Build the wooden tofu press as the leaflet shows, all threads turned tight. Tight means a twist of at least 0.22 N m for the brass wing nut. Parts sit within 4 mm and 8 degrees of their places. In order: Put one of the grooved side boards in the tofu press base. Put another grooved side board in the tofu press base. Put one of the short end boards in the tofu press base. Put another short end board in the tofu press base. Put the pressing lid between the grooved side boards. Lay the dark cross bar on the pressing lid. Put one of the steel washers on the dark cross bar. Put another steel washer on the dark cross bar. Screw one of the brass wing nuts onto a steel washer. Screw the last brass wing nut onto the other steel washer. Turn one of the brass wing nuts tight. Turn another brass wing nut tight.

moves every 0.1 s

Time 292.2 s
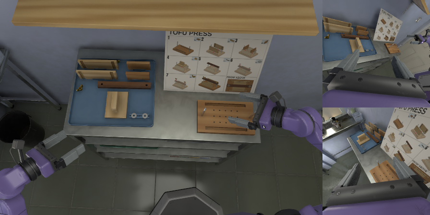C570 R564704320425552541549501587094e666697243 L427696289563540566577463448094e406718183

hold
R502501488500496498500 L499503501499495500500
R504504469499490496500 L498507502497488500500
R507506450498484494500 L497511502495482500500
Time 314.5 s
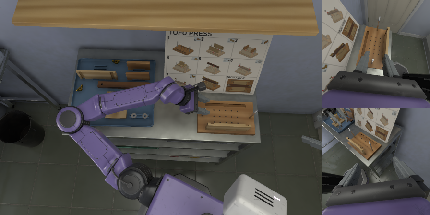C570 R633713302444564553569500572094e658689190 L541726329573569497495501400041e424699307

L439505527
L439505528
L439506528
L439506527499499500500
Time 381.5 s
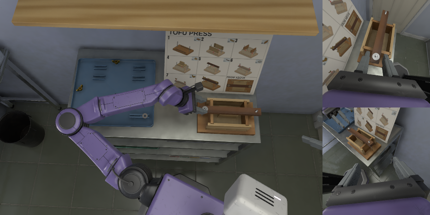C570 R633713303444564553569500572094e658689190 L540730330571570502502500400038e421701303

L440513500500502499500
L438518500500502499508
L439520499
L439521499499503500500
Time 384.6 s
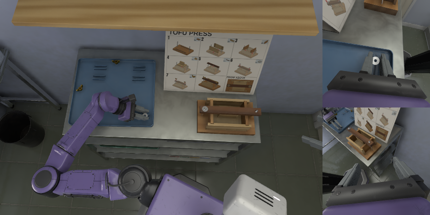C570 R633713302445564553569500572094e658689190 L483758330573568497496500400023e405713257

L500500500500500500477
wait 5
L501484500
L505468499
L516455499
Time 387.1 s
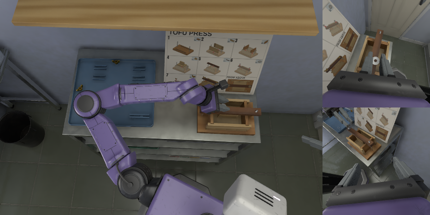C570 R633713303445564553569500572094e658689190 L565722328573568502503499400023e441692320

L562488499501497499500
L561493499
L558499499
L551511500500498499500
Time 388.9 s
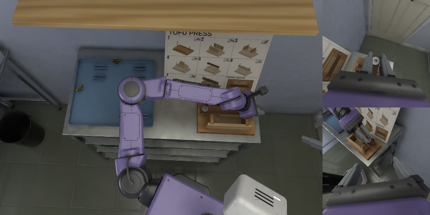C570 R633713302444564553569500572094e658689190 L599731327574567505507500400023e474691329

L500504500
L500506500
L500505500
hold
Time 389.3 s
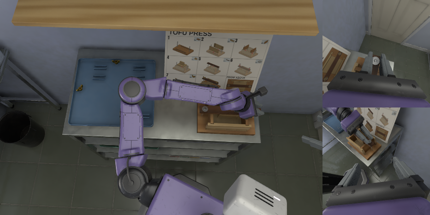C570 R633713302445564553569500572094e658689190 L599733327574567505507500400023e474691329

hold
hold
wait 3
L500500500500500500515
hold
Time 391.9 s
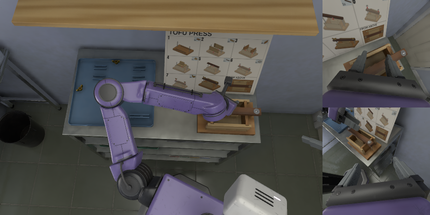C570 R633713302444564553569500572094e658689190 L566729338547576544579487440054e457680323

L469505508495478503500
L469505508496478502500
L468505508496478502500
L468505507495477502500
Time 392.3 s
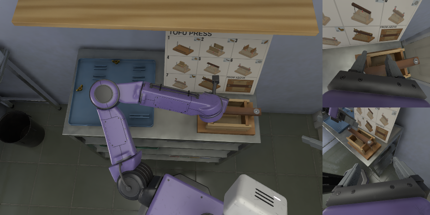C570 R633713302444564553569500572094e658689190 L555731341531580551592486465054e454679322

L468505507495477502500
L469505507495478502500
L469505507495478502500
L469504507495478502500
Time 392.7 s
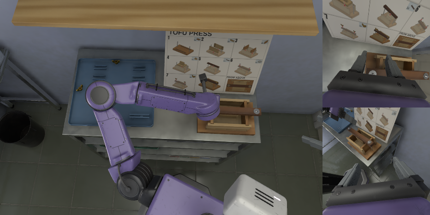C570 R633713302444564553569500572094e658689190 L544732343515584552599487492054e452678320

L468504507495477502500
L469505507496477502500
L469505508496477501500
L470504508496478501500
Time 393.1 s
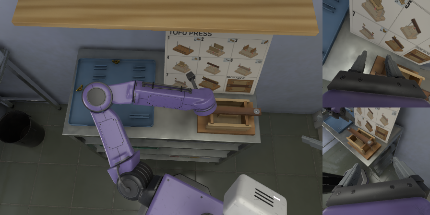C570 R633713302444564553569500572094e658689190 L532734346499587549597489521054e449678319

L470504508496478500500
L470505508497478500500
L470505509497477500500
L471505509497477500500
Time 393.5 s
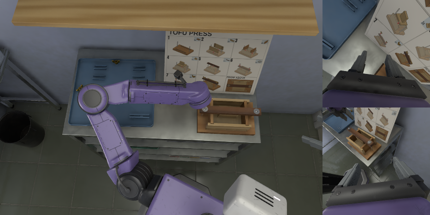C570 R633713302444564553569500572094e658689190 L521736349486589543587490548054e446679318

L471504509497477499500
L472504510498477498500
L472504510498478498500
L472505510498478498500
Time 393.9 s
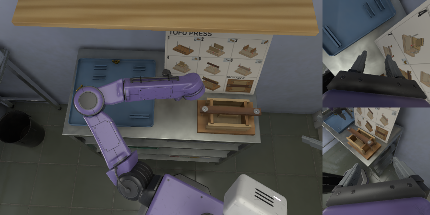C570 R633713302444564553569500572094e658689190 L512737352478591536572490569054e442681316

L473505510498478498500
L473504511498477497500
L474504512499477497500
L474504512499477497500
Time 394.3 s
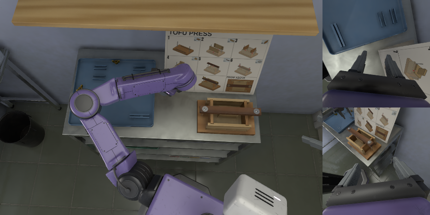C570 R633713302444564553569500572094e658689190 L501739357472593525547490588054e438684315

L475505513500478497500
L475505513500478496500
L475505513500478496500
L476504514500478496500
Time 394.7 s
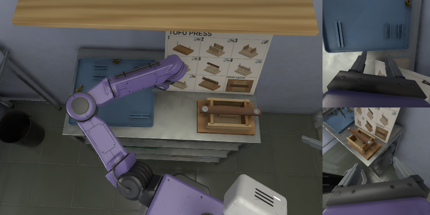C570 R633713302444564553569500572094e658689190 L492741361470594517520489597054e434687313

L476504514501478496500
L477504515501478495500
L477504515502478495500
L477504516502478495500
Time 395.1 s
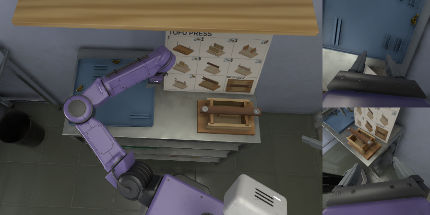C570 R633713302444564553569500572094e658689190 L484742367472596509491488599054e431689312

L477504516502478496500
L478504516502478496500
L478504516502478496500
L478504516502478495500
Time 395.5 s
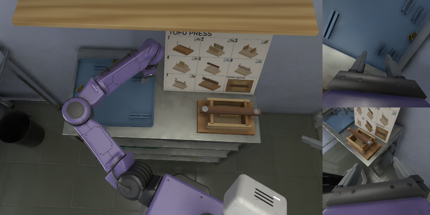C570 R633713302445564553569500572094e658689190 L476744373476597504464487592054e430692311

L478504517502477495500
L478504517503478495500
L478504517503478496500
L478505516502478496500
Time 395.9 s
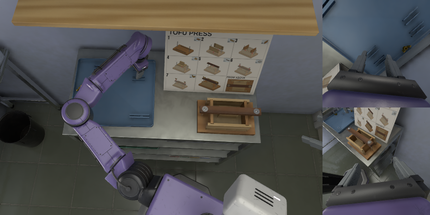C570 R633713302445564553569500572094e658689190 L468746379481598501439488578054e429694310

L478504516502478496500
L478504517502478495500
L478504517502478495500
L478504517502478495500
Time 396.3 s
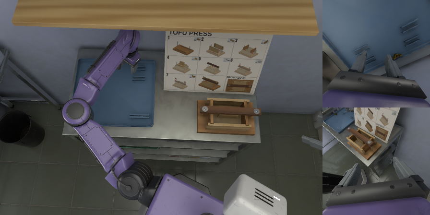C570 R633713302445564553569500572094e658689190 L461747384486599499421490560054e429695311

L478504517502478496500
L478504517503478496500
L478505517503478496500
L478505517503478495500
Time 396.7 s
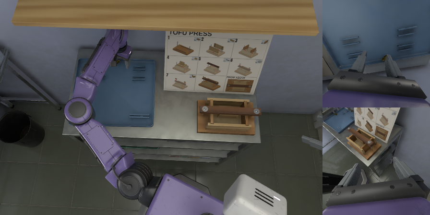C570 R633713302445564553569500572094e658689190 L452749391493600498406494533054e430696312

L479507517502478495500
L480511517502480496500
L482516514502482497500
L488512509502488498500
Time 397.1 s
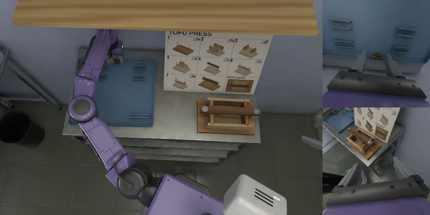C570 R633713302445564553569500572094e658689190 L445752396499600499400499510054e433697314

L495506504
hold
hold
L500500500
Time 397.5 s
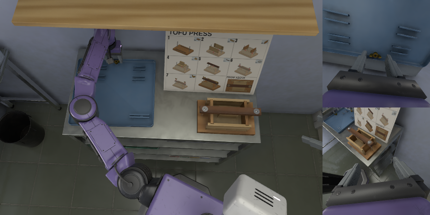C570 R633713302445564553569500572094e658689190 L443754398500600501400500502054e433698315

hold
hold
hold
L500506500
L501513500
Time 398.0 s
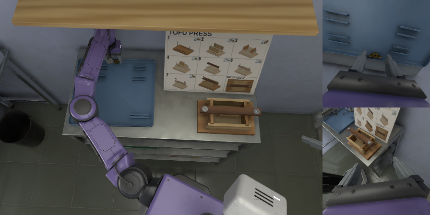C570 R633713302445564553569500572094e658689190 L443754398500600501400500502054e433698315

L500519500
L500519501
L500513500499499500500
hold
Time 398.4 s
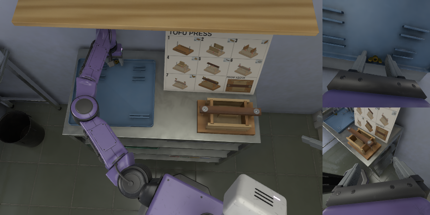C570 R633713303445564553569500572094e658689190 L443761398500600500400500502054e433700315

hold
hold
L500500500500500500460
L499500500500500500460
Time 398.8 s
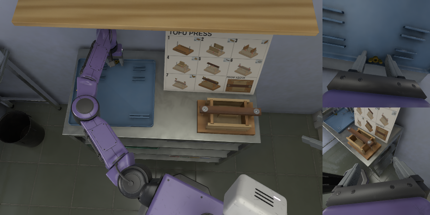C570 R633713302445564553569500572094e658689190 L443761398500600500400500501054e433700315

L500500500500500500460
L500500500500500500490
L500500500500500500490
L500500500500500500490
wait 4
L505486497500502500500
L512473492500504500500
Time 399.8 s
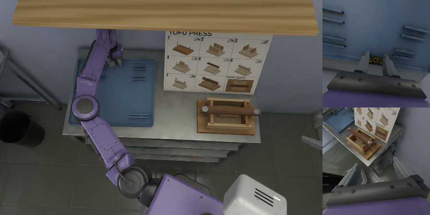C570 R633713303445564553569500572094e658689190 L443760398500600500400500502038e433699315

L527468482501511500500e486496489
L541472473500517500500
L550479467500521500500
L554483465499522500500
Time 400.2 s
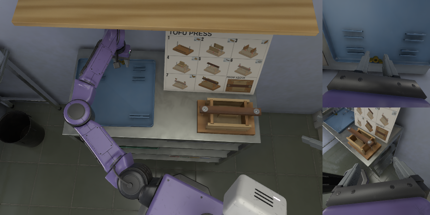C570 R633713302444564553569500572094e658689190 L456750390500600501402500519038e428698311

L555487464499523500500
L556488464499523499500
L556489464499522499500
L556489464499522499500
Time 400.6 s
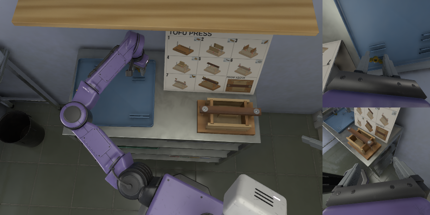C570 R633713302444564553569500572094e658689190 L475745377500600500411500546038e427697309

L557489465499522500500
L557488466500521500500
L558488467500520500500
L558488468500520499500
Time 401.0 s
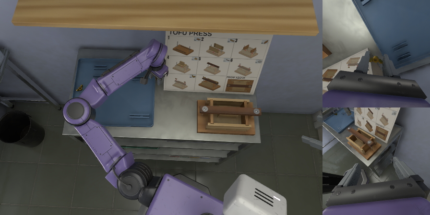C570 R633713303445564553569500572094e658689190 L496741365499600501426499567038e431694312

L559488469499520499500
L559489470499519499500
L559489471499518500500
L560489473500517500500
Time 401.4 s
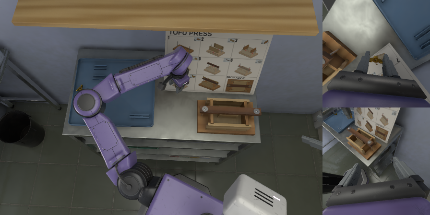C570 R633713303445564553569500572094e658689190 L517737354500600500444500583038e441689319

L561488474500516500500
L561488475500516499500
L562489477500515499500e549493515
L562489478500515499500e552493512
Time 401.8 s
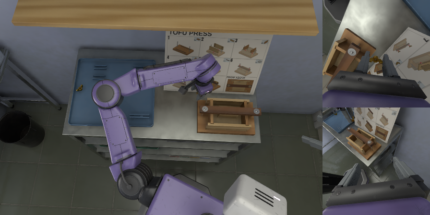C570 R633713302445564553569500572094e658689190 L538733345499600500462499592038e458684324

L563489479499514499500
L563488480500513499500
L563488480500512499500
L563488480500512499500
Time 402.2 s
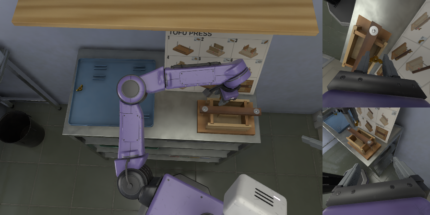C570 R633713303445564553569500572094e658689190 L561729337499600500478500598038e478680326

L562490481500512499500
L560492482500511499500
L557496483500510499500
L552501484500508499500
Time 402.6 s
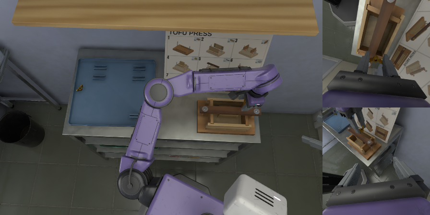C570 R633713302445564553569500572094e658689190 L580726331499600500490500600038e500678322

L540512488
L526520493501500499500
L512518498
L504510500
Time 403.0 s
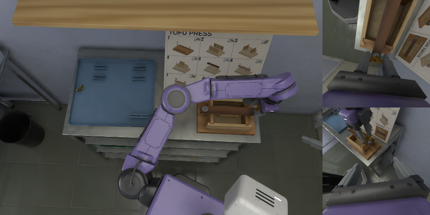C570 R633713302444564553569500572094e658689190 L594731327500600500495500600038e510681318

L500502500500500500500
L500500500
hold
hold
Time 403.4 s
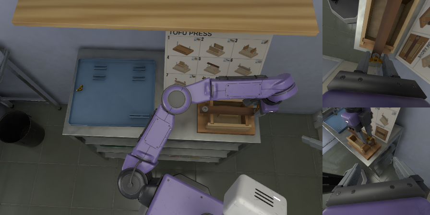C570 R633713302444564553569500572094e658689190 L594731327500600500495500600038e511682318

hold
hold
hold
L500501500
L500502501
